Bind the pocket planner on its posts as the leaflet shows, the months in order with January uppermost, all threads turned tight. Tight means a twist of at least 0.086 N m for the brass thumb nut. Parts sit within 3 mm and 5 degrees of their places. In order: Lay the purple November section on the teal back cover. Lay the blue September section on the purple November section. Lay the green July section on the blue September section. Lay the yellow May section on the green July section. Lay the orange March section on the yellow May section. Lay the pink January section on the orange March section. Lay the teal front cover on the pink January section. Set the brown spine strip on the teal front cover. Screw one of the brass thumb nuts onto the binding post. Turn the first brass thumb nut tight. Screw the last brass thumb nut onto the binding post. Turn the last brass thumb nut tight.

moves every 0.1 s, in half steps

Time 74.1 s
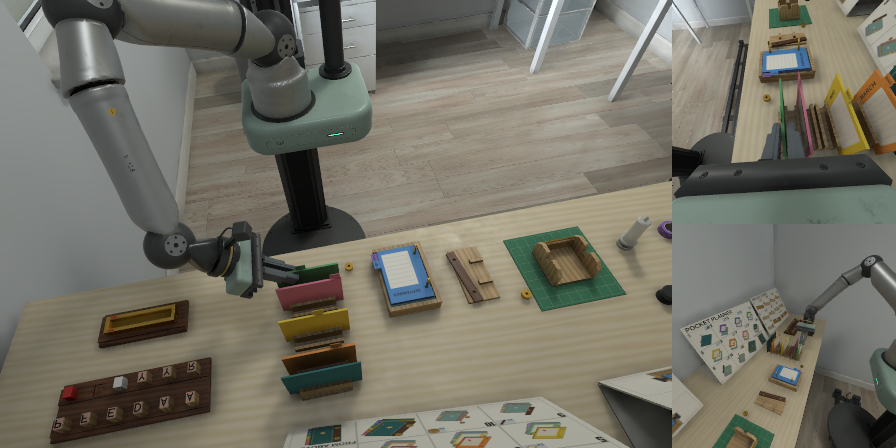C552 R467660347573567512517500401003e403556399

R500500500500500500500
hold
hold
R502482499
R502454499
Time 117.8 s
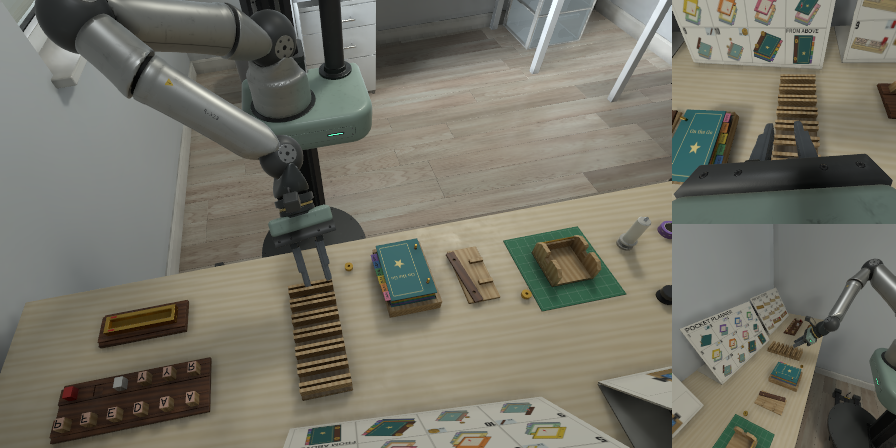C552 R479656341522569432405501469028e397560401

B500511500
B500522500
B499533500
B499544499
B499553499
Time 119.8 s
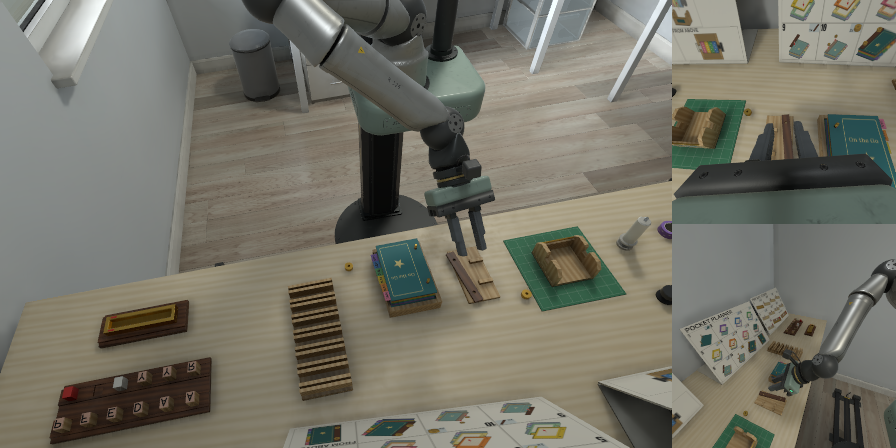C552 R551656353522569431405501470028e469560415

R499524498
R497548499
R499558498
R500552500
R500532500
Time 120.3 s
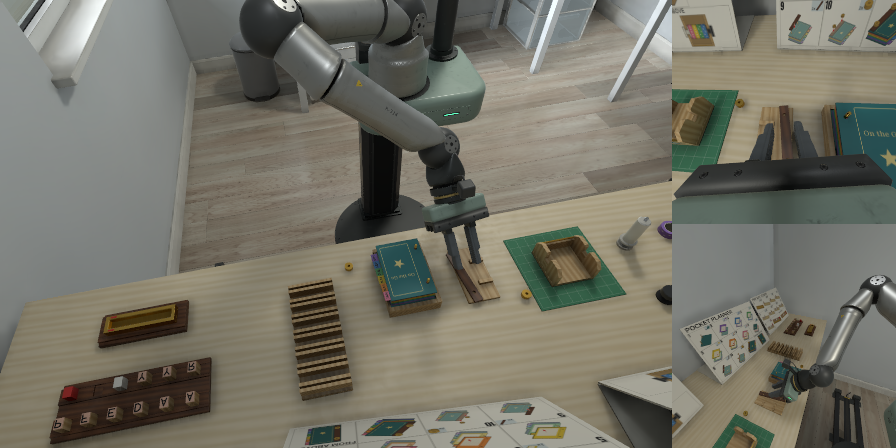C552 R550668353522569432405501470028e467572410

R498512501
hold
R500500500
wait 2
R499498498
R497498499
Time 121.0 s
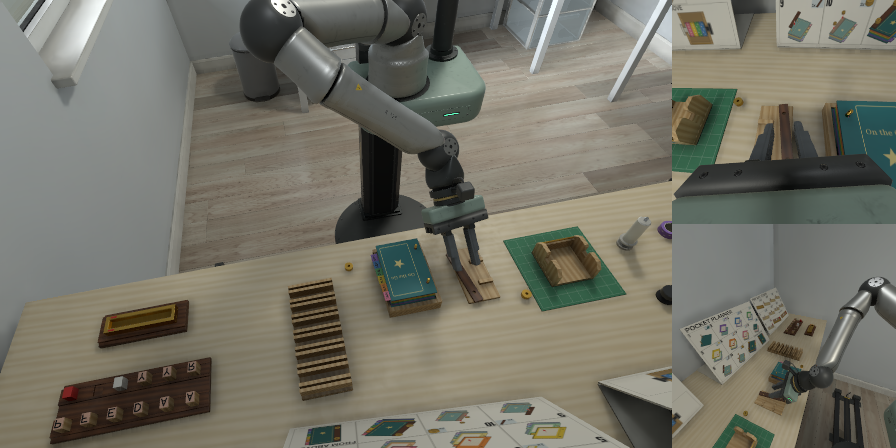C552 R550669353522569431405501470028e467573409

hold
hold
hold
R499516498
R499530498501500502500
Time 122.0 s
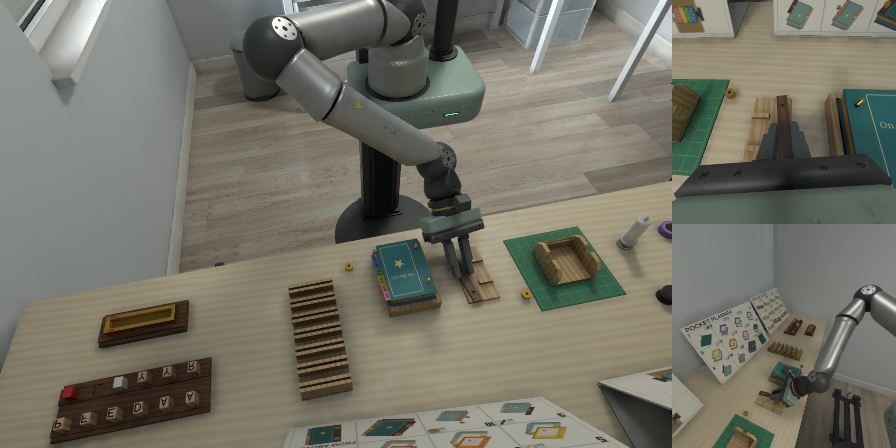C552 R550676353521570432405500470017e467580407

R500500500
hold
R500494500
R498470501
R494440501
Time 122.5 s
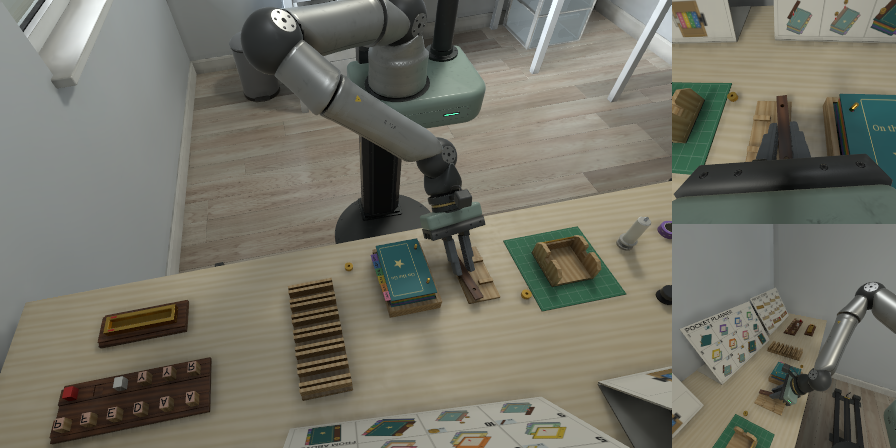C552 R550672353521570432405500470017e467577408

R480416500500502500500
R461412501500506500500
R432440503500512500500
R410478504500518500500
R418506503499516498500e464498544
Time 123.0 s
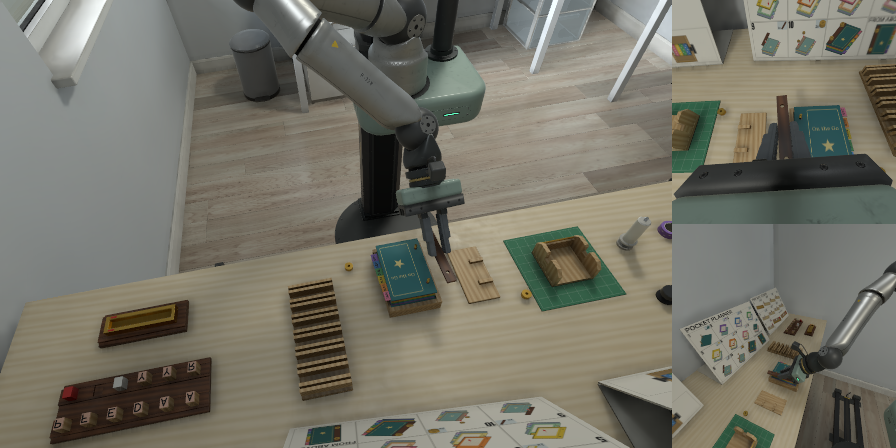C552 R533657354514570430402500480017e462559423

R442520503500510500500
R472518501
hold
hold
R500500500
hold
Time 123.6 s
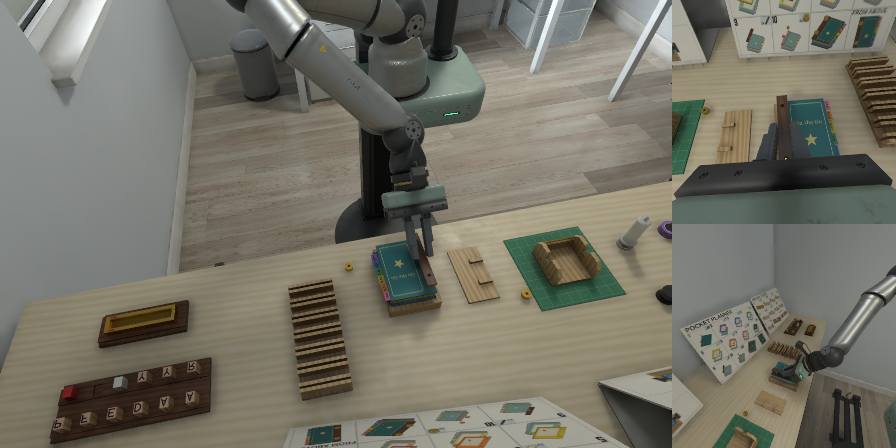C552 R528660354512570429402500483017e459560426

R500504500497500499500
R500508500
R500510500
R500510500
R500510500
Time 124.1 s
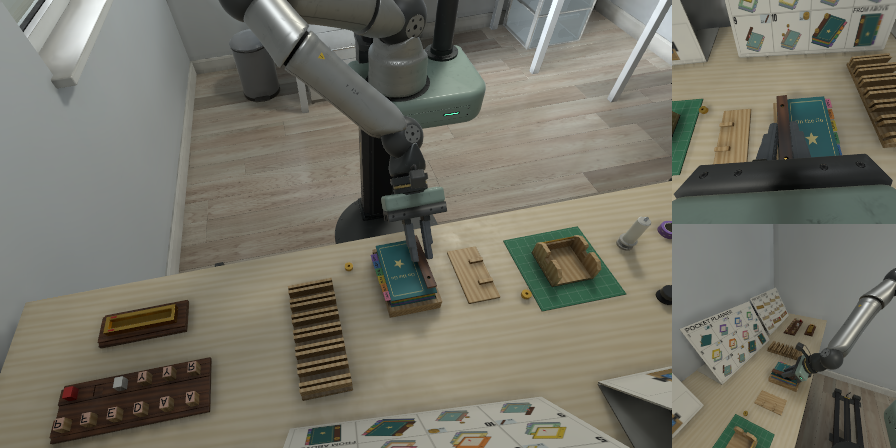C552 R528662354513569429402500483017e457564426

R500508500
R500508500
R500510500
R500510500
R500508500
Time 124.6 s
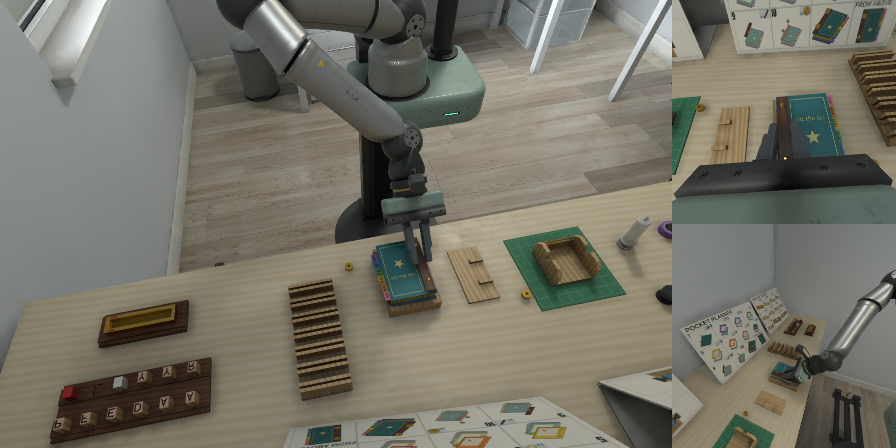C552 R528664354513569429402500483017e456566425

hold
hold
R500500500
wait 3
R500500500500500500512
hold
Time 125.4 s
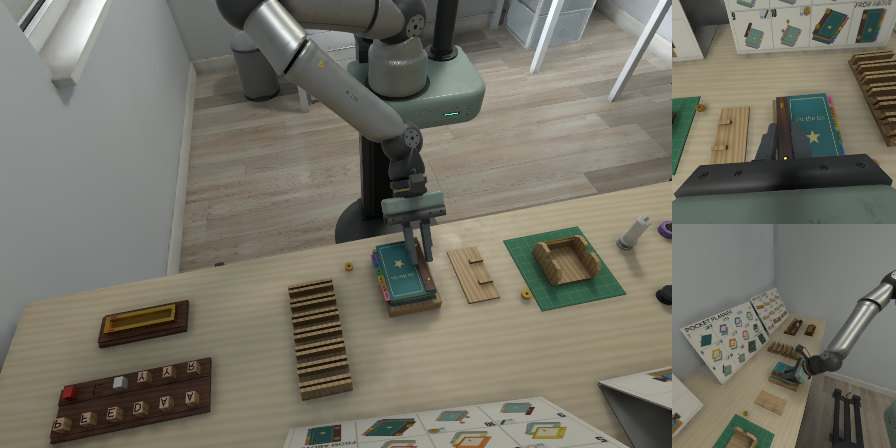C552 R528664354513569429402500483029e456567424

hold
hold
R496496500502502504500
R481484502506508508500
R463478505517514514500
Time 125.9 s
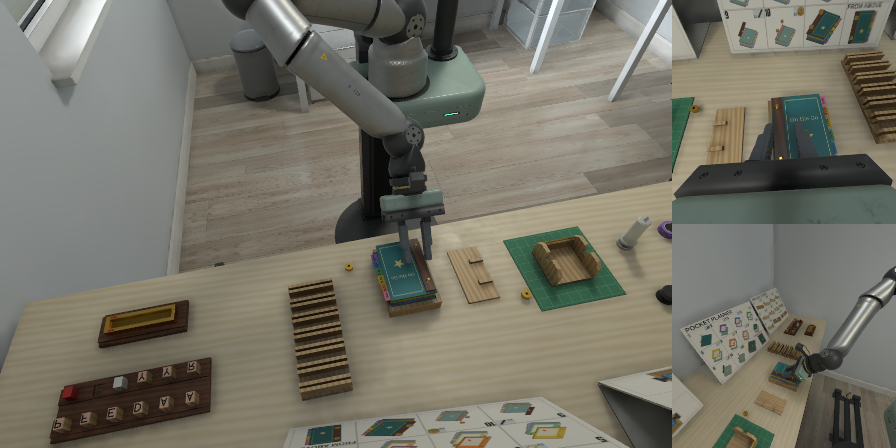C552 R526663354509570430401498485029e459562425

R438490512534522522500
R420500513544528527500
R421502514550526520500e580424498
R428502516551518506500e521474508
R435506515551514497500e464522511
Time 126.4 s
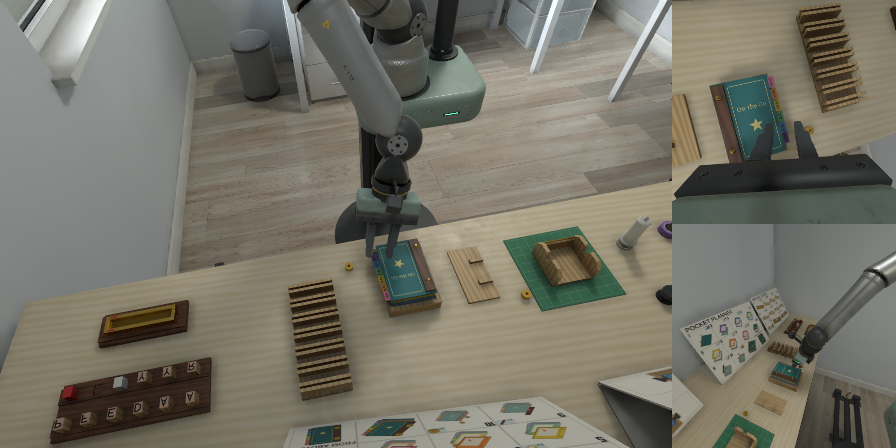C552 R505662358484593467401483502029e475542426

R437512516550512489500e426562510
R444522518546506480500e414580513
R450534515535502476500e429578511
R463546510522500480500e453564503
R478542505510500489500e473546499
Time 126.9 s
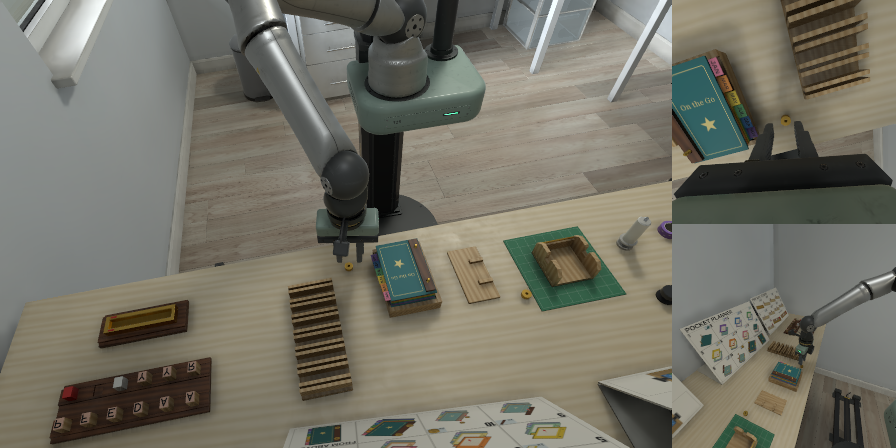C552 R493669361498600498400498503029e457560428

R490520502
R498504501
R500500500500500500500
hold
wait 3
R501500502
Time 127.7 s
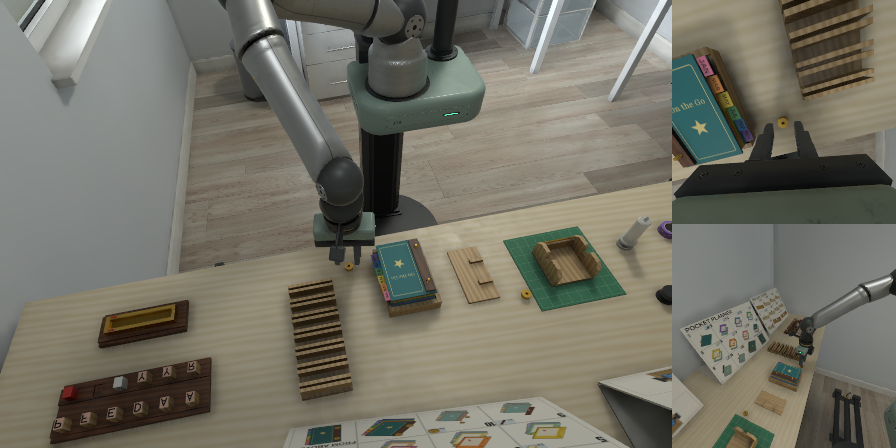C552 R492672361500600500400500503029e456563428

hold
hold
hold
R500516500
R500532500
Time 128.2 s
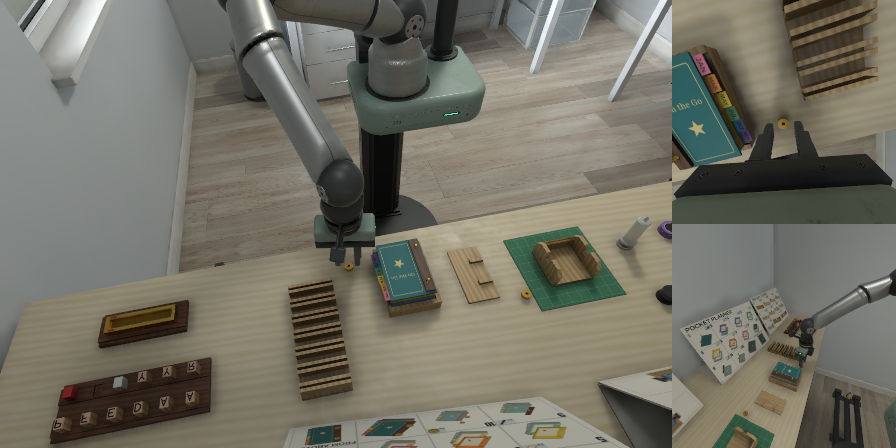C552 R492674362500600500400500502029e456564427

R500532500
R502524499
R500518500
R500510500500500500471
R500504500
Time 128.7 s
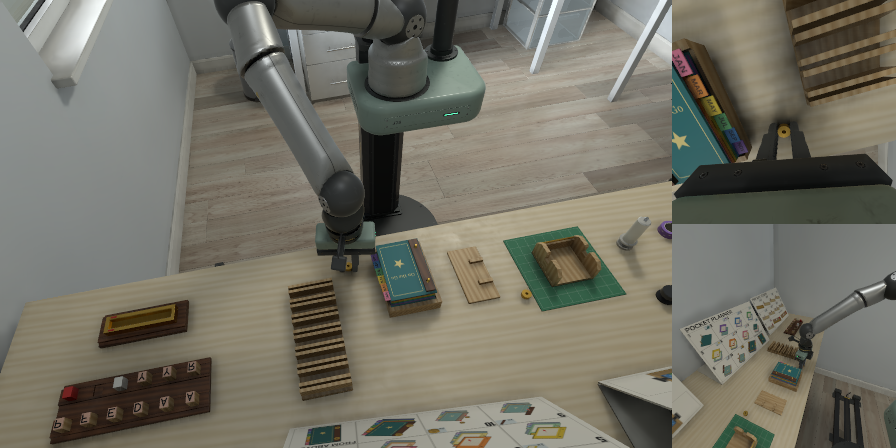C552 R492679362500600500400500502017e455567425

hold
hold
R500496500
R502474499
R506446498
R515422494
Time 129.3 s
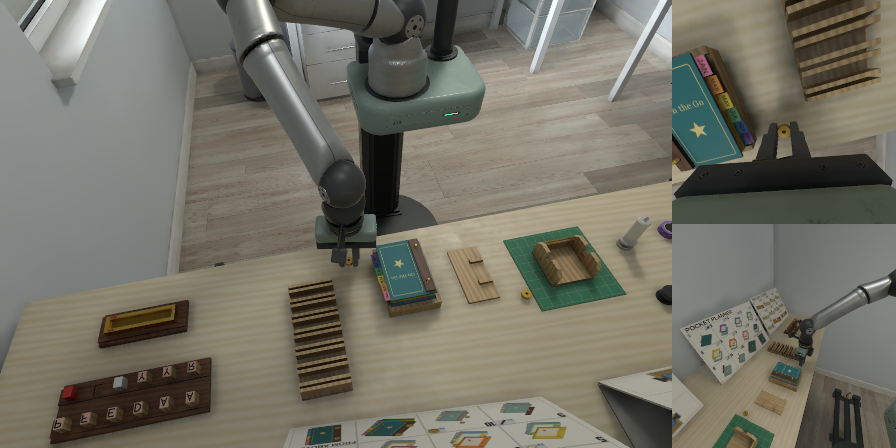C552 R492673361500600500400500502017e456564427

R528412488500496500500e522452510
R551430476500492500500e532464488
R573456466500490500500
R591482458500488500500
R598496453500486500500
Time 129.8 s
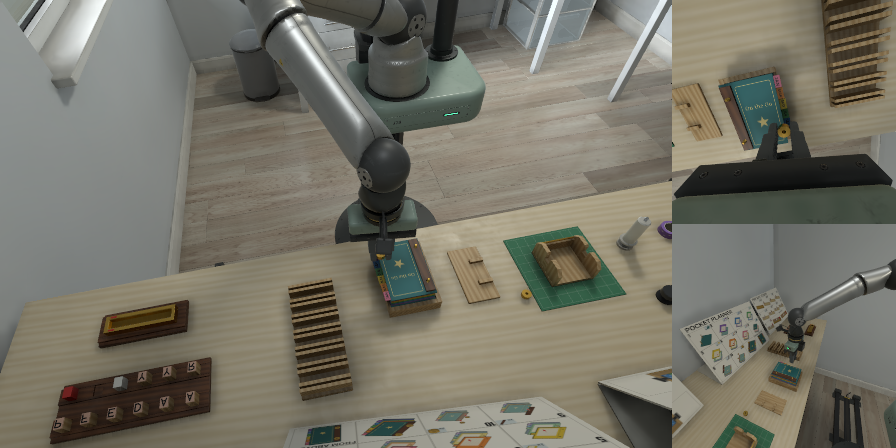C552 R511658353500600500400500494017e464557422

R596504454500486500500
R585508461500488500500
R568516471500492500500
R547522478500496500500
R522514490499498498500
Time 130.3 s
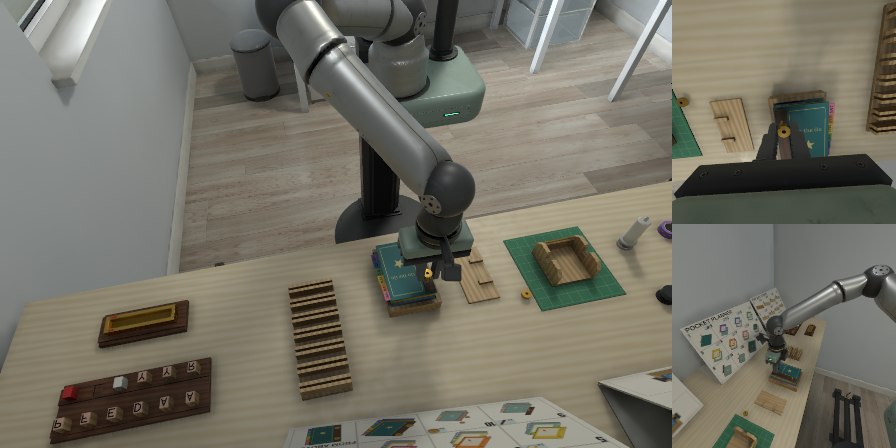C552 R529661344500600500401500486017e476564407

R506504498
hold
hold
hold
R500504500
R500508500501500502500
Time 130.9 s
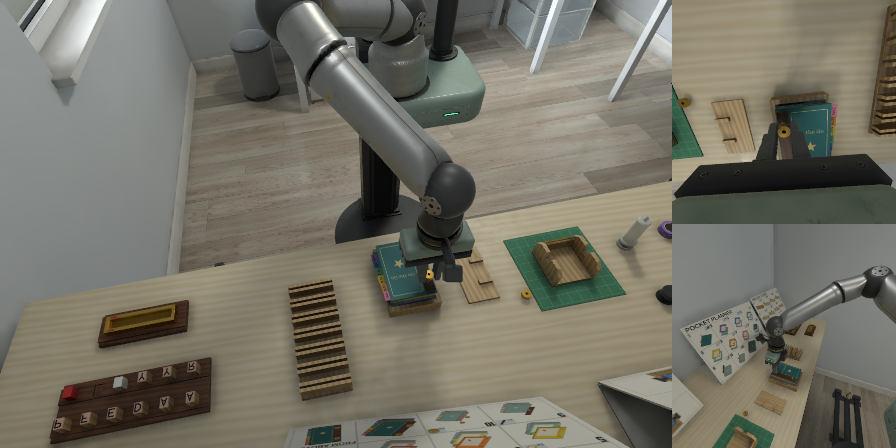C552 R529662344500600500401500485017e476565406

R500510500
R502510499
R500508500
R500508500
R500506500
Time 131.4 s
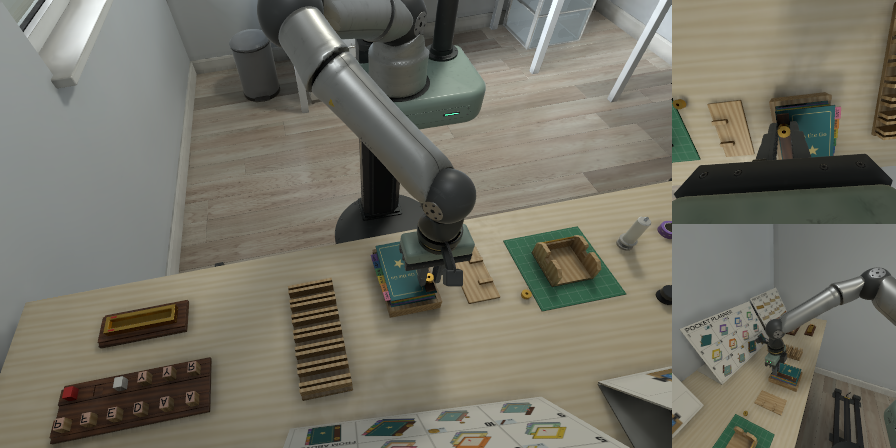C552 R530664344500600500401500485017e476566405

hold
hold
R498504501500548500500e513482501
R498504501500594500500
R498502501500612500500
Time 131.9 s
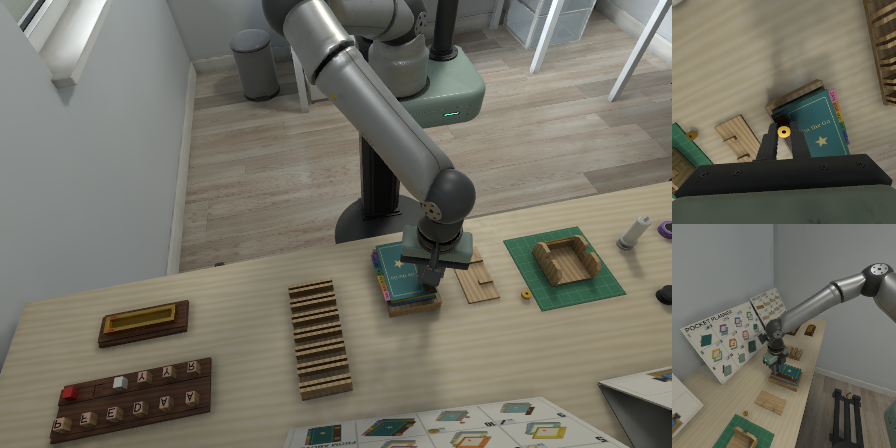C552 R530664344500600500405500530017e479563405

R498502501500614500500
R498502501500614500500
R498502501500612500500e515484500
R499502503501612502500e506492499
R499502503500614500500e504496500
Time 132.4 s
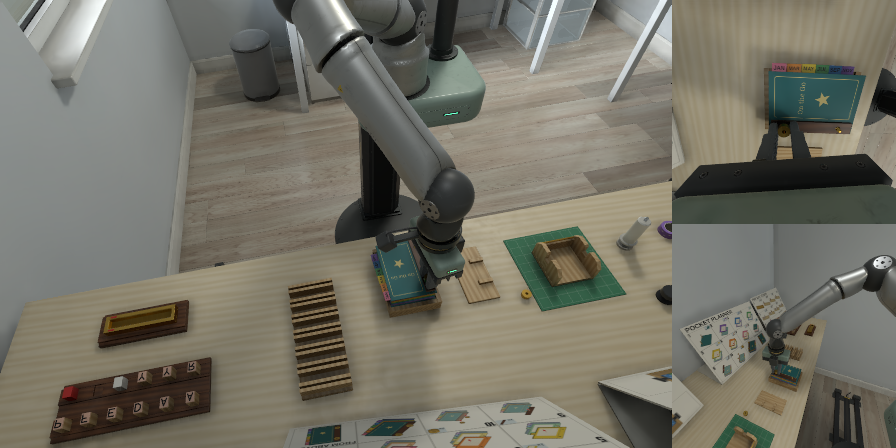C552 R530664344500600500481500598017e483558406

R499502503500612500500e500500500
R499502503502612499500e500500500
R499502503502612499500e500500500
R499502503502612499500e497504499
R501502502502612499500e502498499
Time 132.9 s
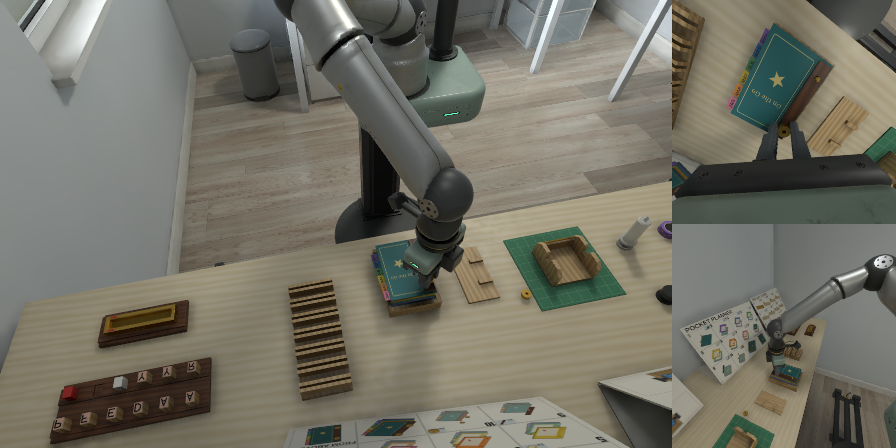C552 R530664345501600499577500564017e483557406

R501502502502614499500e502500499
R501500502503612501500e497504499
R501500502502612499500e499502498
R500500500500614500500e500500500
R500500500500612500500e500502500
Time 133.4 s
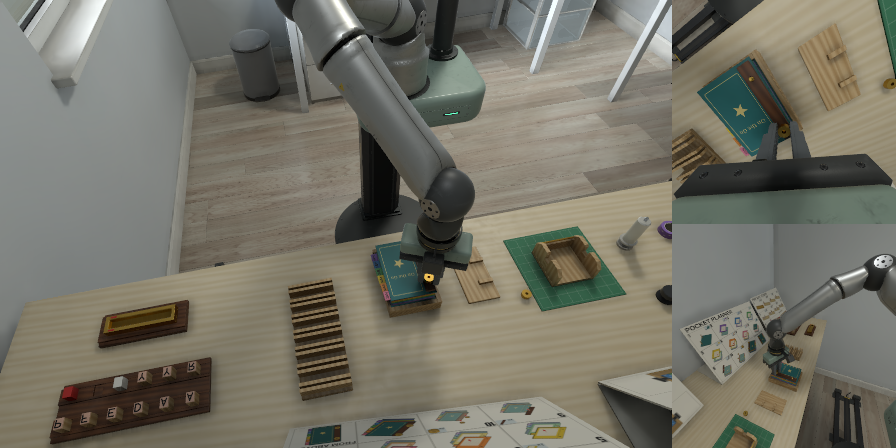C552 R530664345500600500593500463017e484557406

R500500500500612500500e500502500
R500500500500612500500e499502498
R500500500500612500500e504498498
R500500500500612500500e502500499
R500500500500612500500
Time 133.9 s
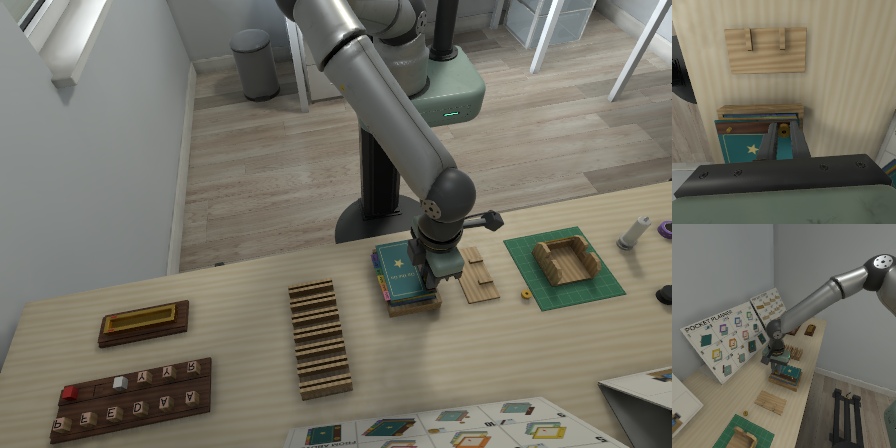C552 R530664344500600500513500401017e484557406

R500500500500614500500
R499500498500614500500
R499500498500604500500
R499500498500564500500
hold
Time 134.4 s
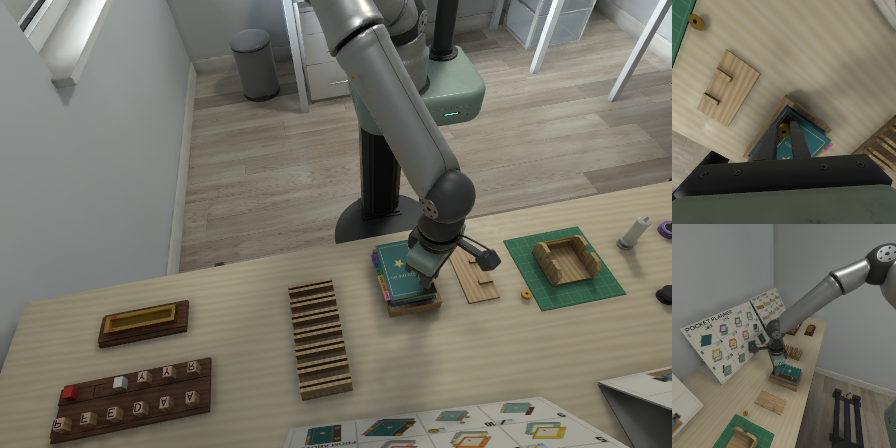C552 R530664344500600500436500423017e491552406

hold
hold
R500500500500500500512
hold
hold
hold
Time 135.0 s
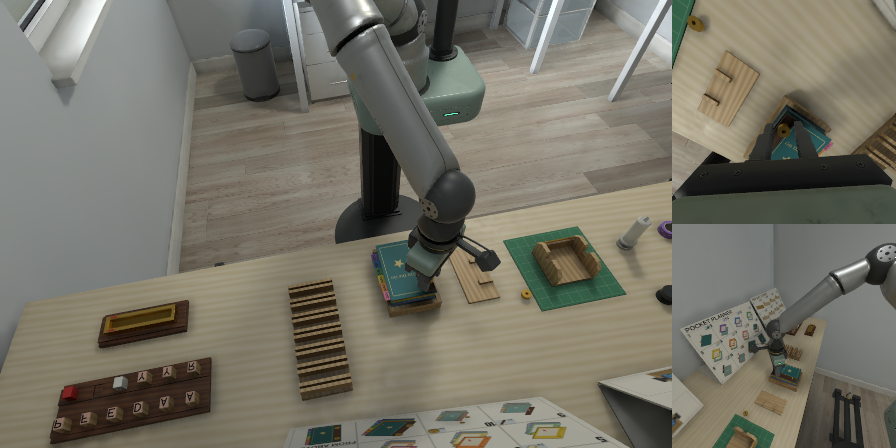C552 R530664344500600500436500423029e491552406

R500500500500474500500
R500500500500428500500
R498500501500398500500
R498500501500388500500
R500500500500386500500
